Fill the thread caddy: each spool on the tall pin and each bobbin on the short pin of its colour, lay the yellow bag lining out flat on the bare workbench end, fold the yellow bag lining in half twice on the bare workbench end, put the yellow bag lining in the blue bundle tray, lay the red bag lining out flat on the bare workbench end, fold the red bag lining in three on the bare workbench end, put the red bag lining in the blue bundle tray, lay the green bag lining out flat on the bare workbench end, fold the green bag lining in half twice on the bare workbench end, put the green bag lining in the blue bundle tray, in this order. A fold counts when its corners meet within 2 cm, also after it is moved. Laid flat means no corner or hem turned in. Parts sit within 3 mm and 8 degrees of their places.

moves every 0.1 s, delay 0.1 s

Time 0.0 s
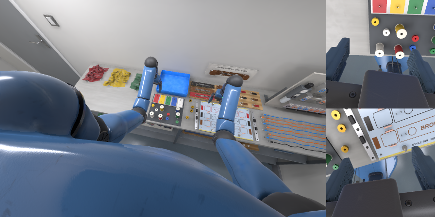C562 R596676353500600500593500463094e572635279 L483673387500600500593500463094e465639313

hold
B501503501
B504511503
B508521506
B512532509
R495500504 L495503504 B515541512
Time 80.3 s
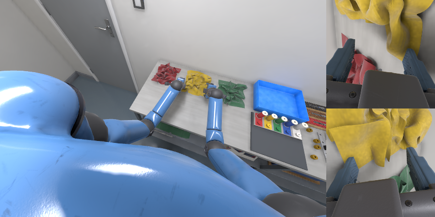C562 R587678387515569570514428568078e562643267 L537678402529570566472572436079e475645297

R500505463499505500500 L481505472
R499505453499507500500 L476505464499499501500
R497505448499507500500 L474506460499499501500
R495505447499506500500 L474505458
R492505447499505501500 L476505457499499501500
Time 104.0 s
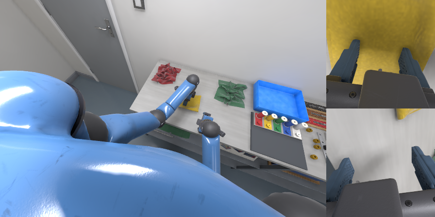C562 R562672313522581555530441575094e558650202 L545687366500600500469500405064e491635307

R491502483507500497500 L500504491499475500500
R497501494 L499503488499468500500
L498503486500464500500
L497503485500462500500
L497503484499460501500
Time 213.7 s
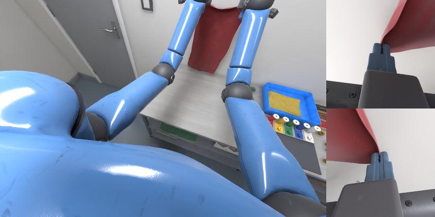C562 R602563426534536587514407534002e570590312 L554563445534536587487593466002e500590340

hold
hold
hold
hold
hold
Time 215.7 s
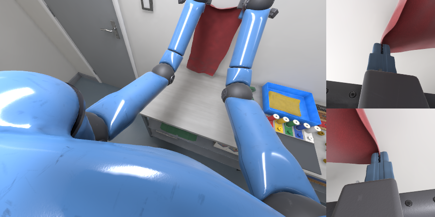C562 R602563426534536587514407534002e570590312 L554563445534536587487593466002e500590340

hold
hold
hold
hold
hold
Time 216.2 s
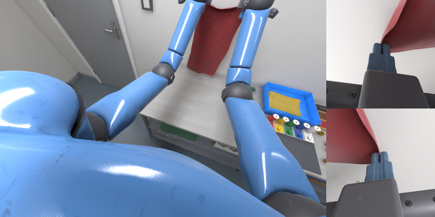C562 R602563426534536587514407534002e570590312 L554563445534536587487593466002e500590340

hold
hold
hold
hold
R496505490499500500500 L496505490499500501500
R492512478498500501500 L492511478498500501500
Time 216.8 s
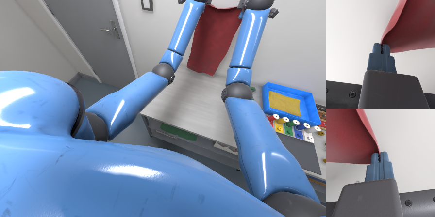C562 R601565423534538586514407535002e570592312 L553565442534538586486593465002e500592339

R487518467496500501500 L488517467496500501500
R484521459495500502500 L484522459495500502500
R483525456494500502500 L482526456494500503500
R483528456493500503500 L483528456493500503500
R484531457492500503500 L484531457492500503500
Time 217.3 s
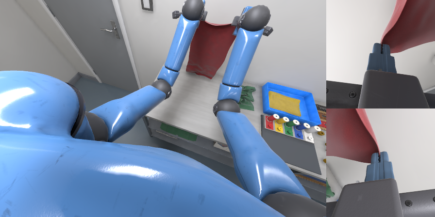C562 R593577404532546583517411543002e566610304 L545577422532546583483589457002e497611331

R484533458491500503500 L484533458491500503500
R485534459491500503500 L484534459491500503500
R485535460491500503500 L484535460491500504500
R485537462492500503500 L485537461492500504500
R486539463492500503500 L486539463492500503500
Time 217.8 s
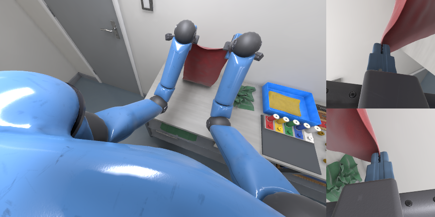C562 R584598379529561574522421557002e562626292 L536598398529561574477579443002e492626319

R487541465493500503500 L487541466493500502500
R488543468494501502500 L488543468494500502500
R488544469494501502500 L488544469494500502500
R488544470494500502500 L488543469495500502500
R488543470495500502500 L488543469495500502500
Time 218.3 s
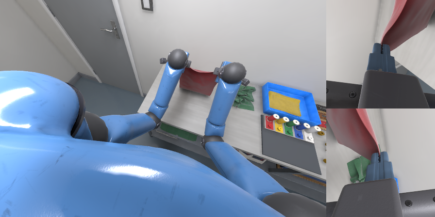C562 R578619364527569567525427564002e558641273 L529619382527569568475573436002e482641303

R488543470495500502500 L488543470495500502500
R488543470495500502500 L488543470495500502500
R488543470495500502500 L489543470495500502500
R489543469495500502500 L489543469494500503500
R489544469495500502500 L488544469494500502500
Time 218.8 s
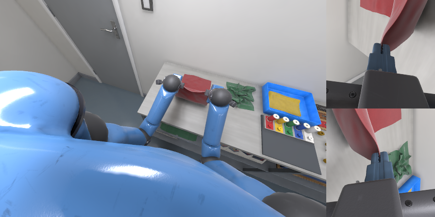C562 R571643347524575561528434570002e555650250 L523643366524576561472565429002e469650284

R488543470495500502500 L488543470495500502500
R488542470495500502500 L488542470495500502500
R488542469495500502500 L488542469496500502500
R488542468496499502500 L488541468497500501500
R487538466499499501500 L487538466
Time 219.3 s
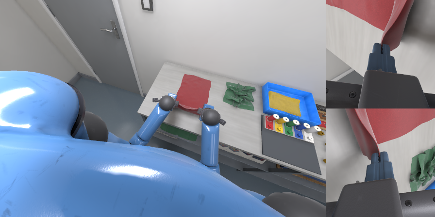C562 R565667330521581554530442576002e554653226 L516667349521581555470559425002e452653265

R486534464502500499500 L486535464501500499500
R486531462503500498500 L485531462503500499500
R486529463504500498524 L485528463505500498524
R489523471504500499500 L489522471504500498500
R492516480503500500500 L493516480502501499500
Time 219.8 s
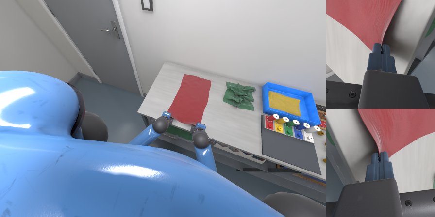C562 R557683311524577559528436572002e561649199 L509683330523577559472564428002e430648251

R496507491501500500500 L497508491
R499501498 L499502498500500500500
L499501499
R498504495 L498503495
R496502490 L496501490
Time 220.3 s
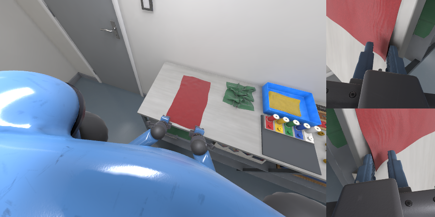C562 R556684309524575561527434570024e562647196 L508684327524575561472566430024e426647249

R494497485499500501540 L494497485499500501540
R495486487502500499540 L495486488502500499540
R498475495505500498539 L498474495505500498539
R500477500505500498500 L500476500505500498500
R501483503504500498500 L502483504505500498500
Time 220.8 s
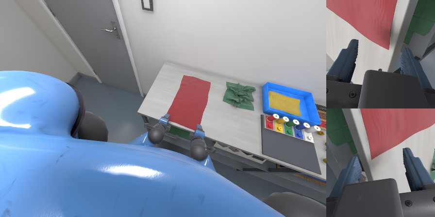C562 R555676305526571565526430566078e567645193 L506675324526571565474570434079e421645250

R502491503503500499500 L501492504
R501497502501500500500 L500497501
hold
hold
R500512500500500500488 L501512501500500500487
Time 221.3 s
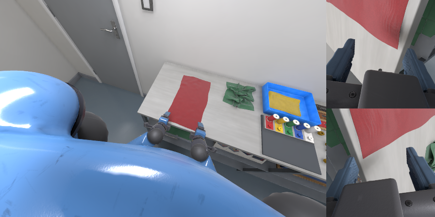C562 R555673306526570567525428565078e567645193 L506673324526570567474572435079e420645250

R501525501 L501525502
R501534502 L501535503
R501539502 L501540503
R500533501 L501534501
R499523499 L500523499
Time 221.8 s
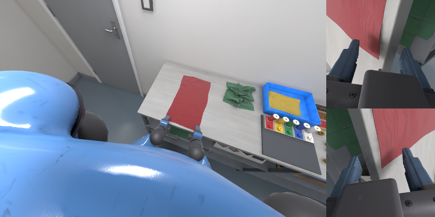C562 R555691306526569567525428565066e567645192 L507691325526569567475572435066e421645250

R497511493 L497511493
R495503486 L494503486
R495502483 L493502483
R495501486499500500483 L494501486499500501484
R500497498 L498497498
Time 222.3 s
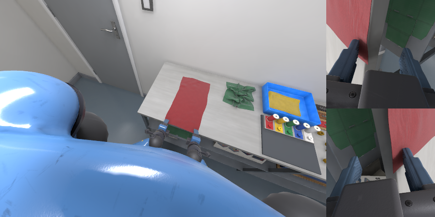C562 R553693301526569568525427564067e573643190 L505693320527569568475573436066e415643252

R504492510499500500473 L503492510499500500474
R505486514 L505486513
R504483509500500501460 L503483509499500500462
R500482501500500500470 L500482501
R497485494500500500460 L498485493500500500467
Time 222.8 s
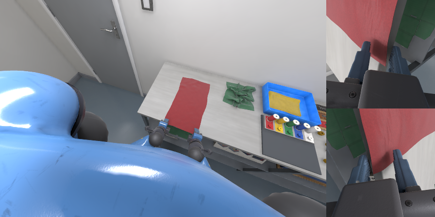C562 R555686305526569567525428565025e569644191 L506686323527570566475572435024e418644249

R497493491 L497493490
R497501491 L496501492
R498503494 L498503495
hold
L500500500
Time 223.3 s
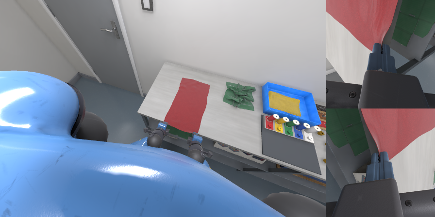C562 R553685301526569567525428565002e572643189 L505685320527570567475572435002e415643251

hold
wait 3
R502490506498500500500 L503490506498500501500
R505478514495500501500 L506479513496500502500
R510467524492501503500 L510467523492499503500
R514460532489501505500 L513460532489499505500
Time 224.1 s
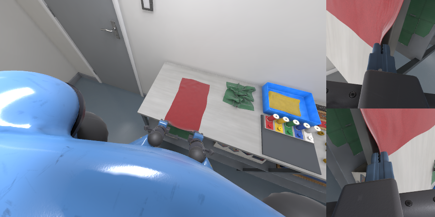C562 R555679305525573563526432568002e564647196 L506679324525573563473568432002e425647250

R517460538486500505500 L516460538487500506500
R518464542485500505500 L518464541485500506500
R519471545484500506500 L519471545484500506500
R520478547483500507500 L520478548483500507500
R522491550483500506500 L521491550483500507500
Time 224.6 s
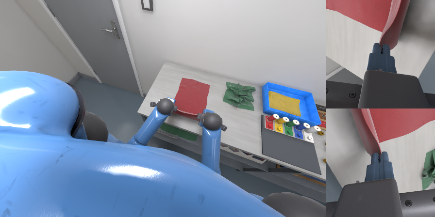C562 R566659330515591539533459585002e555652243 L517659349515591538467541415002e465652278

R522506552484500506500 L522506552484500506500
R521518549484500506500 L521519548484500506500
R519526543485500506500 L519526543485500506500
R516529537486500505500 L517529537487500505500
R514530532488500504500 L515530532488499504500
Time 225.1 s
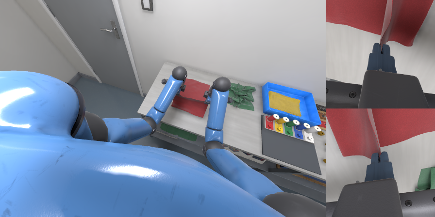C562 R577669355503600509536491593002e563638276 L528669374503600509463510408002e483638307

R512530529491500503500 L513530528491499503500
R511530528496501502500 L511530527496500502500
R508527525500501500524 L510527524499500501524
R506522519 L508522518501500500500
R504515512 L505515511
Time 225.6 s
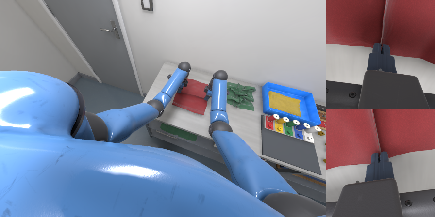C562 R583683369500600500537500593002e567626291 L534683388499600499463499407006e490625321

R501507505501500500500 L503507504
R499500501 L501500501
L501498500
R501498503 L502497503
R504495511 L505496511
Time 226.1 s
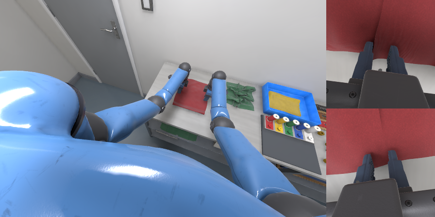C562 R584685371500600500537500593026e568624293 L535684389500600500463500407026e491624323

R504489511502500499540 L504490511501500499540
R500481500505500498540 L499480500505500498540
R494477487508500497540 L494476487509500497540
R491482479513500495540 L491482479513500495540
R489490476516500493539 L490491475516500494540
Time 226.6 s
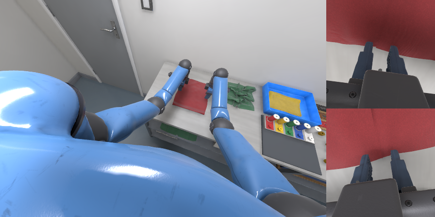C562 R583676369505599513536486592054e565632284 L534675388505599513464514408038e487632315

R488495474518500492500 L489496473518500493540
R486495471522500492500 L487495471522500491500
R485494467525500491500 L485494467525500490500
R484492464526500490500 L484492464526500490500
R486494468524500490500 L486494468524500491500
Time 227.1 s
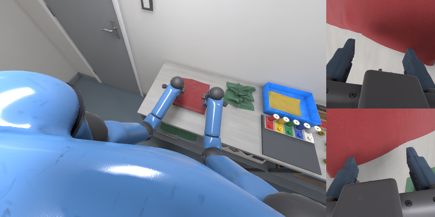C562 R576673355519586548532449580079e556651247 L527673373519586548469551420078e467651282

R491504479518500493500 L491504480518500493500
R496514492512500496500 L496515492512500496500
R500520502506500498500 L500520501506500498500
R501519505 L501518504
R500510502 L501510503
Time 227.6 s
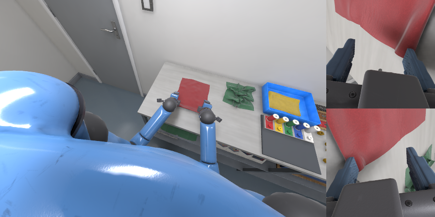C562 R573678349526569567526428564078e554653231 L524678367526569567475572435078e456653269

R500504499
hold
hold
R497504490 L496504491
R492504478 L492504479
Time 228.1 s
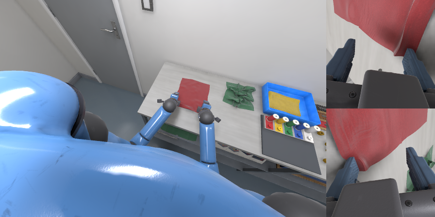C562 R573678349526569568526428564078e555653230 L524678367527569567475572436078e456653269

R487504465 L486504466
R483504456 L482504456
R482504452 L481504453
R483504454 L482504456
R487504464 L486504465
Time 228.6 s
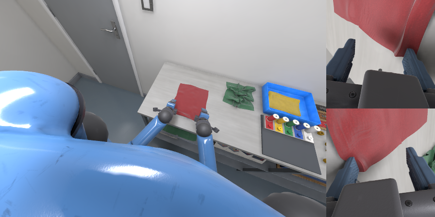C562 R565678328526569568525427564078e556651208 L516678347527569567475572436078e440651255

R491503476 L491503476
R495495486 L494495486
R497488489499500500508 L495488490499500501508
R493486481 L493486480
R488491469 L488490469
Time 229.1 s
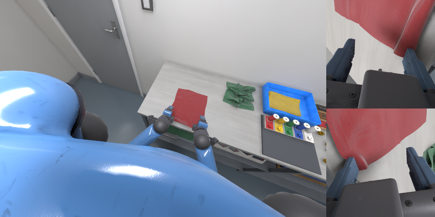C562 R560674315526569567525428565079e560648198 L511674333526570567474572435078e430649251

R489495470 L488494470
R492497479 L491497479
R496499491 L496499490
hold
R501500501
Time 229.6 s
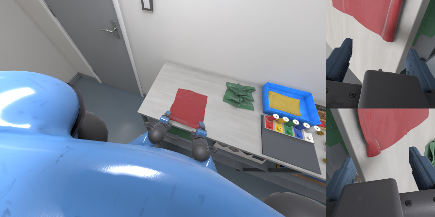C562 R556673306526569567525428564086e567645192 L507672325526570567474572435086e421646251

hold
hold
hold
hold
R501509501500500500506 L502509502500500500508
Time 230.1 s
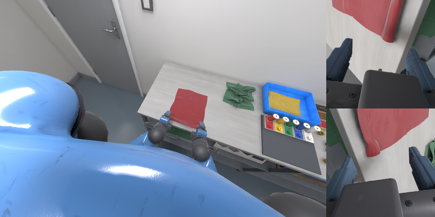C562 R556673306526569567525428565086e566645192 L507673325526570567474572435086e421646251

R502519503 L503519503
R503529504 L505529504499500500500
R503535504 L506535504
R502534503 L505535504499500501500
R502530503 L504530503499500501500
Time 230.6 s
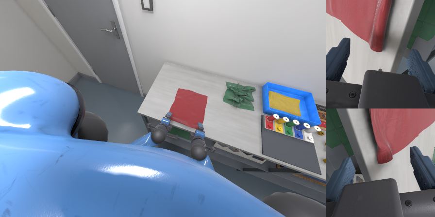C562 R558687307527569567525428565092e565645192 L510687326526571566474571434094e424647251

R501523502 L502523502499500500500
R500516499 L500516499
R497508492 L497508492
R495503486 L494503485
R494502481 L491503481500500500500
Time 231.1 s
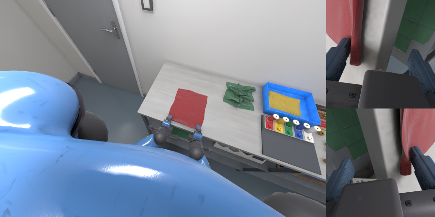C562 R557695306527569568525427564093e567645191 L510695325526571566474571434094e422646252

R494502479 L490503479501500500500
R494502481 L491503481
R496501486499500500480 L493502486500500500480
R500497498 L498498498
R505493510499500501460 L503492510499500501460
